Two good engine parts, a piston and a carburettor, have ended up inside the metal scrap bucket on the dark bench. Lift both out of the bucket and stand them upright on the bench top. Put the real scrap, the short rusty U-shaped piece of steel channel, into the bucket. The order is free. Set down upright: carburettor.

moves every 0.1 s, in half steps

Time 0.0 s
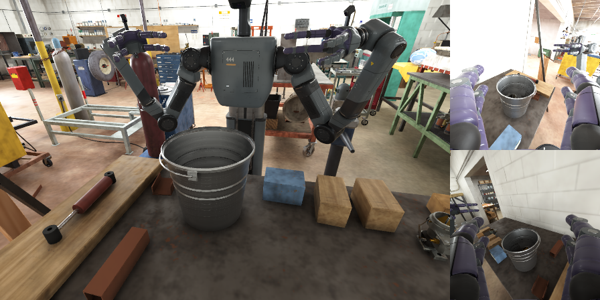C528 R426512457553507415415513449151t522413676i522587676m478587676r478413676e417607536 L558513431406511468467491594152t522588676i522412676m478412676r478588676e619605490

Lt500499500i500501500m500501500r500499500
L495504493504498497500t500491500i500509500m500509500r500491500
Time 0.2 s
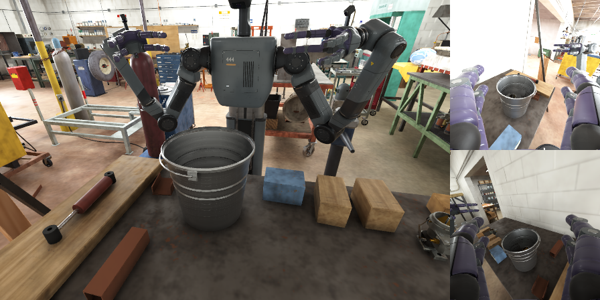C528 R426512457553507415415513448151t522413676i522587676m478587676r478413676e417607536 L558513431406511468467490594152t522587676i522413676m478413676r478587676e619605490

L488512480507494495500t500488500i500512500m500512500r500488500
L478522463512488490500t500489500i500511500m500511500r500489500
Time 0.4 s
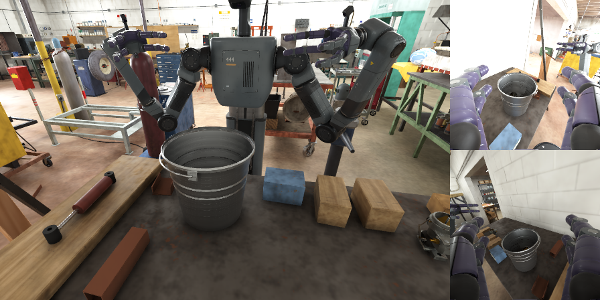C528 R426512457553507415415513448151t522413676i522587676m478587676r478413676e417607536 L556515428407515465464488592135t522577676i522423676m478423676r478577676e621604490

L469530448518484485500t500493500i500511500m500511500r500489500
L462534442521482482500t500495500i500511500m500511500r500489500
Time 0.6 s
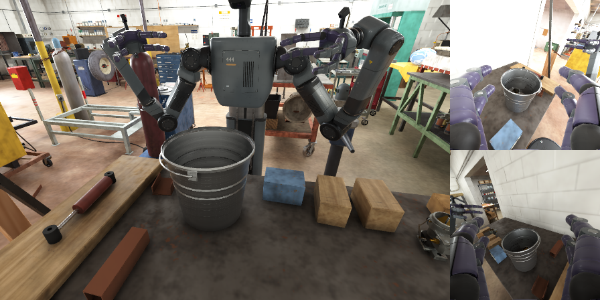C528 R426512457553507415415513448151t522413676i522587676m478587676r478413676e417607536 L553519422411523461457484589125t522573676i522429676m478429676r478571676e626601489

L457538440523480482500t500495500i500511500m500511500r500489500
L454540443523478482500t500494500i500511500m500511500r500489500
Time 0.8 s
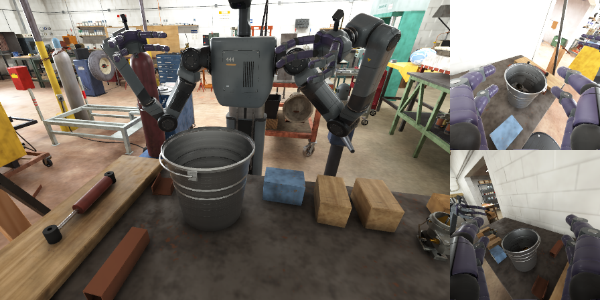C528 R426512457553507415415513449151t522413676i522587676m478587676r478413676e417607536 L548523415416533458450479584114t522569676i522436676m478436676r478564676e632595487

L451538447521478482500t500493500i500511500m500511500r500489500
L446538454521480482500t500492500i500511500m500511500r500489500
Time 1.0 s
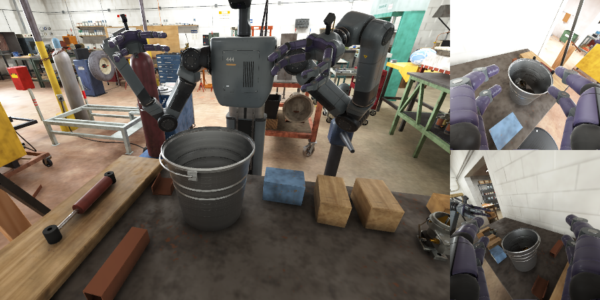C528 R426512457553507415415513449151t522413676i522587676m478587676r478413676e417607536 L542528410422542455442476578103t522565676i522443676m478443676r478557676e638587484

L444540459523480482500t500491500i500512500m500512500r500488500
L450536466520482485500t500491500i500511500m500511500r500489500
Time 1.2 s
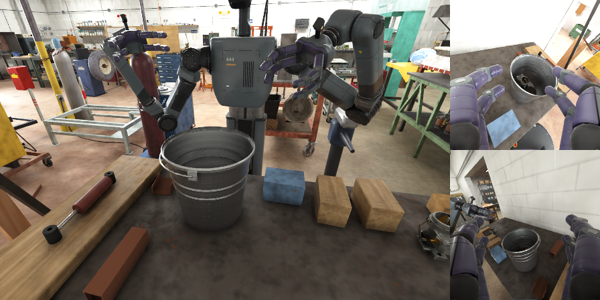C528 R426512457553507415415513449151t522413676i522587676m478587676r478413676e417607536 L537533405428552453435474571090t522559676i522450676m478450676r478550676e645576479

L460528476514486487500t500491500i500505500m500505500r500495500
L467522485511488490500t500491500i500504500m500504500r500496500
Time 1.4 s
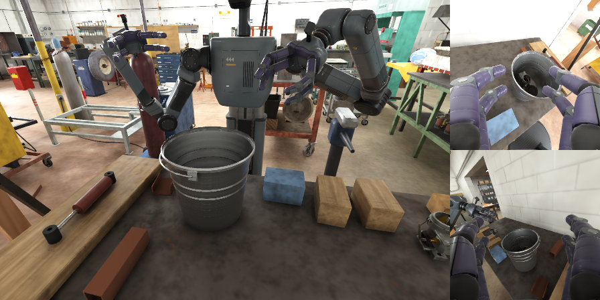C528 R426512457553507415415513449151t522413676i522587676m478587676r478413676e417607536 L533535403432556453431473568082t522555676i522453676m478453676r478547676e649565475

L467518487511490492500t500491500e527404479
L472518489511490492500t500498500i500509499m500509499r500491499e516416475
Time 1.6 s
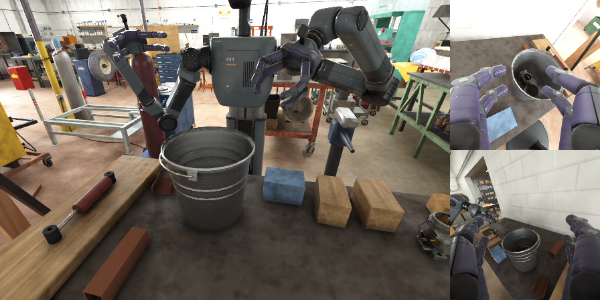C528 R426511457553507415415513449151t522413676i522587676m478587676r478413676e417607536 L529538402437562453427473563073t522548676i522455676m478455676r478545676e652555472

L476516492509492494500t500487498i500524495m500524495r500476495e497458470
L477514494508494497500t500495499i500505499m500505499r500495499e479496461
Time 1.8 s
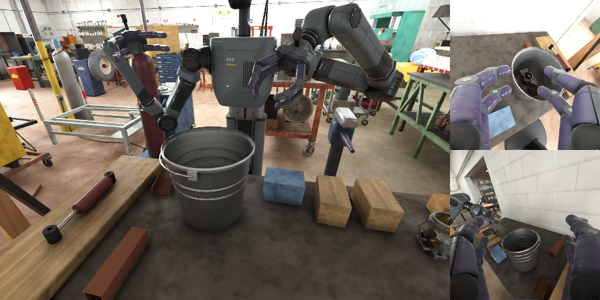C528 R426512457553507415415513449151t522413676i522587676m478587676r478413676e417607536 L527540401440565453424473559054t522542675i522469674m478469674r478531674e652550469

L476512492507494495500t500499500i500491501m500491501r500509501e472514452
L477514494507494495500e465518451
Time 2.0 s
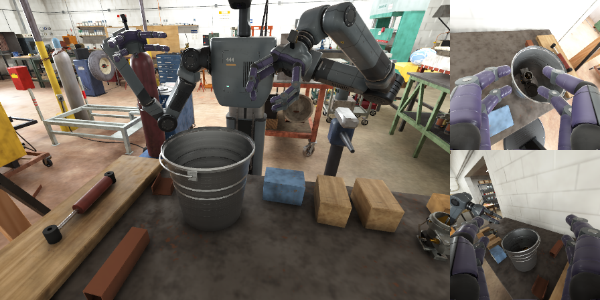C528 R426512457553507415415513449151t522413676i522587676m478587676r478413676e417607536 L524542400442567454422473557064t522543676i522460675m478460675r478540675e649551464

L477514496507492495500
L467520495511490492500
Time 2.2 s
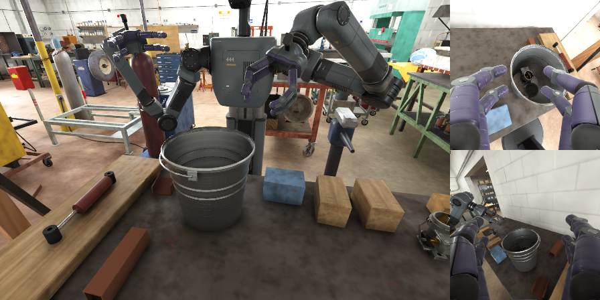C528 R426512457553507415415513449151t522413676i522587676m478587676r478413676e417607536 L522544399445570454420473553069t522544676i522456676m478456676r478544676e645553459

L446528495514486487500i500499500m500499500r500501500
L429536498517484483500
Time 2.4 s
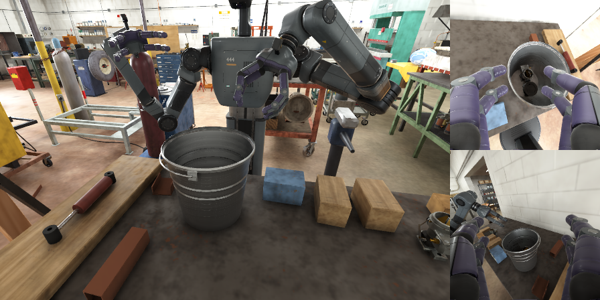C528 R426511458553507415415513449151t522413676i522587676m478587676r478413676e417607536 L516547399452576456416474547070t522544676i522455676m478455676r478545676e637555450

L417542502521482480500
L414546508523480482500
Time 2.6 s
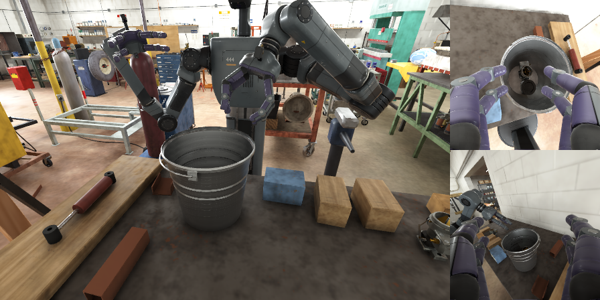C528 R426512457553507415415513449151t522413676i522587676m478587676r478413676e417607536 L507553399460583460411476539070t522544676i522455676m478455676r478545676e625556439

L415544514521480482500
L424538519518484485500e404482447
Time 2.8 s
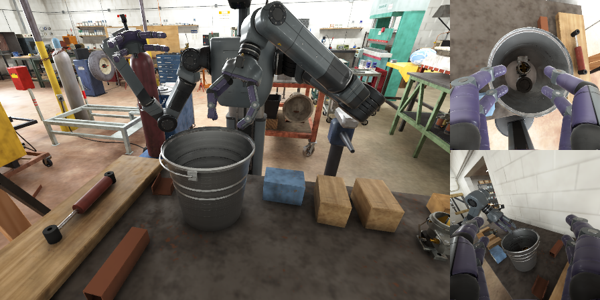C528 R426512457553507415415513449151t522413676i522587676m478587676r478413676e417607536 L498558401469588464407480531070t522544676i522455676m478455676r478545676e612555432

L440528516514488489500e435470464
L459520511509492492500e458468477
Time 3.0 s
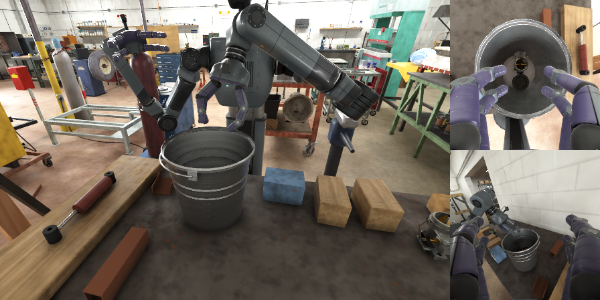C528 R425512457553507415415513449151t522413676i522587676m478587676r478413676e417607536 L492561403474591467405482526070t522544676i522455676m478455676r478545676e604552427

L481510505e480482489
L496502503502500500500
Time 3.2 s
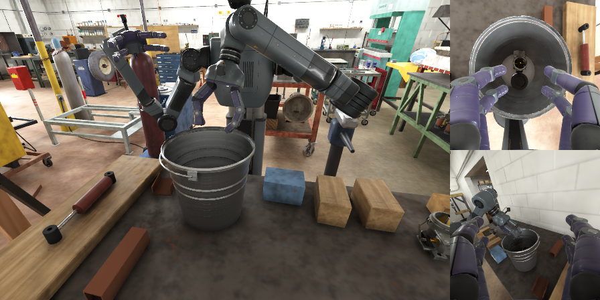C528 R425512457553507415415513449151t522413676i522587676m478587676r478413676e417607536 L490561403476591468405483525070t522544676i522455676m478455676r478545676e601550426

hold
hold
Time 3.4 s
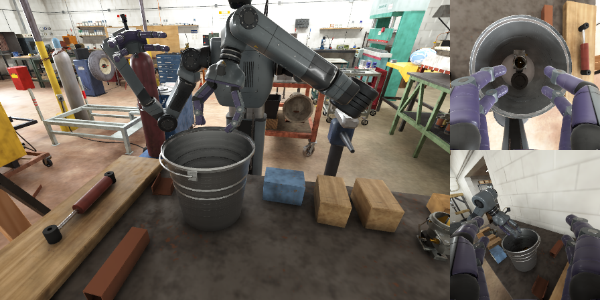C528 R426512457553507415415513448151t522413676i522587676m478587676r478413676e417607536 L491561404475592468405483525070t522544676i522455676m478455676r478545676e601550426

L497520494500500498500
L492544489497498494500
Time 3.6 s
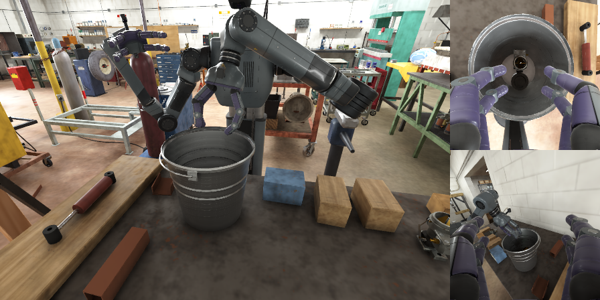C528 R426511457553507415415513448151t522413676i522587676m478587676r478413676e417607536 L490565403477592468404484525070t522544676i522455676m478455676r478545676e601550426

L486566486497498492500
L483580483498498490500
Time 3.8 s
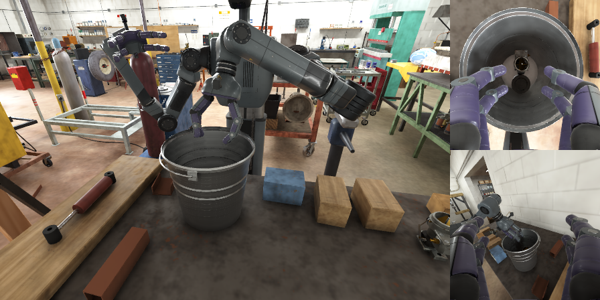C528 R426512457553507415415513448151t522413676i522587676m478587676r478413676e417607536 L488572401480592467404488524070t522544676i522455676m478455676r478545676e600552426

L482590479498498488500
L484594478496498488500
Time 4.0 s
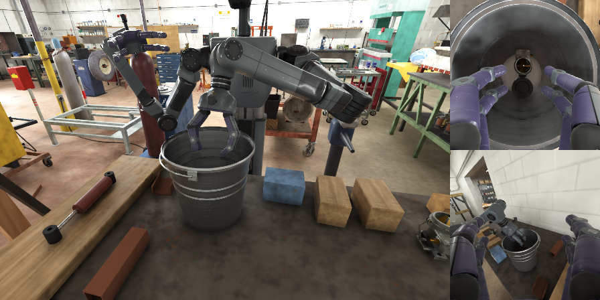C528 R426512457553507415415513449151t522413676i522587676m478587676r478413676e417607536 L487583399485593466403493523070t522544676i522455676m478455676r478545676e598554426

L486596480496498490500
L488594480497498494500
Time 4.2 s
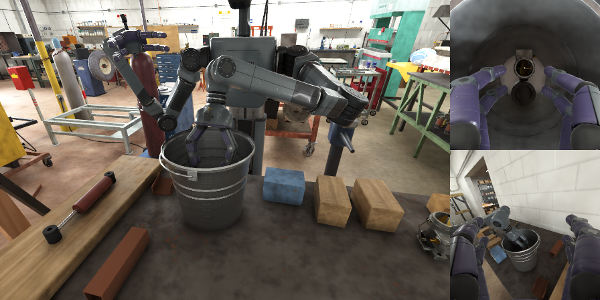C528 R426512457553507415415513449151t522413676i522587676m478587676r478413676e417607536 L485593396488593465403496522070t522544676i522455676m478455676r478545676e596556426

L490592479497500496500
L492586479
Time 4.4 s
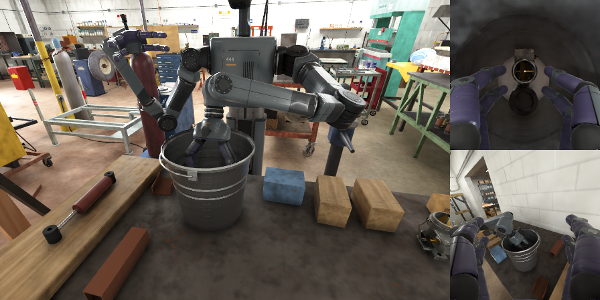C528 R426512457553507415415513448151t522413676i522587676m478587676r478413676e417607536 L484603394490593464403498523070t522544676i522455676m478455676r478545676e595559427

L495572481e500532512
L497558484
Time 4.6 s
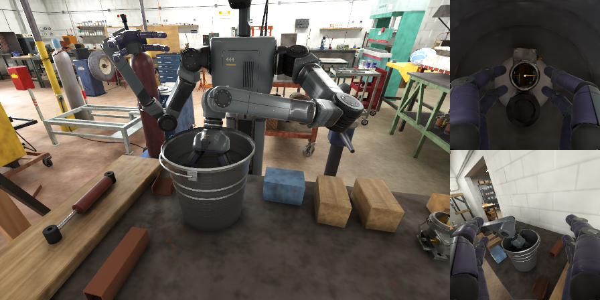C528 R426512457553507415415513448151t522413676i522587676m478587676r478413676e417607536 L484609392490593464403498523070t522544676i522455676m478455676r478545676e595563428

L498544490
L499530492
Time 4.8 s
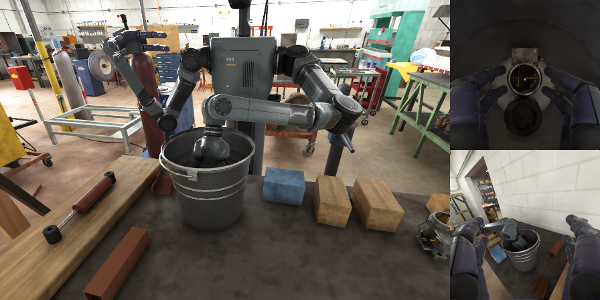C528 R426512457553507415415513448151t522413676i522587676m478587676r478413676e417607536 L483615391489593464403498523070t522544676i522455676m478455676r478545676e595565429

L499516496
L500504500
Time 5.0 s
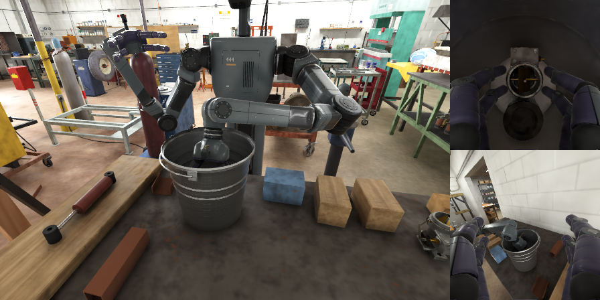C528 R426512457553507415415513448151t522413676i522587676m478587676r478413676e417607536 L483617391489593464403498523070t522544676i522455676m478455676r478545676e595565429

hold
hold
Lt500496500i500504500m500504500r500496500
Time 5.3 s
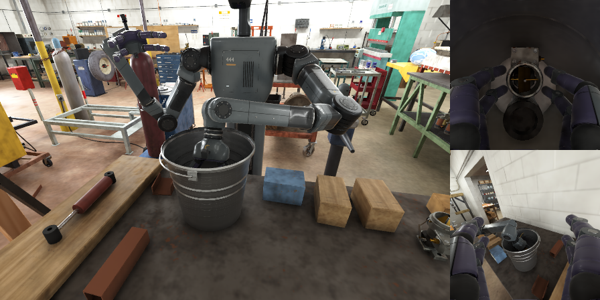C528 R426512457553507415415513448151t522413676i522587676m478587676r478413676e417607536 L483616391489593464403498523070t522544676i522455676m478455676r478545676e595565429

Lt500488500i500512500m500512500r500488500
Lt500488500i500512500m500512500r500488500
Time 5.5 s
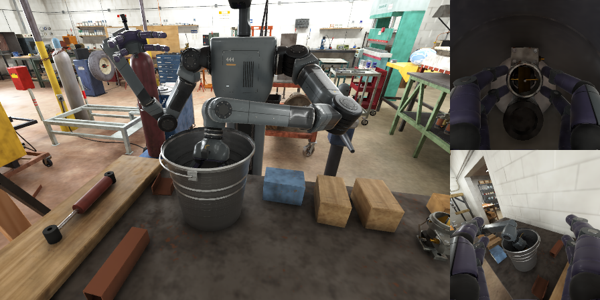C528 R426512457553507415415513448151t522413676i522587676m478587676r478413676e417607536 L483616391489593464403497523061t522540676i522459676m478459676r478541676e595565429

Lt500488500i500512500m500512500r500488500
Lt500495500i500503500m500512500r500488500
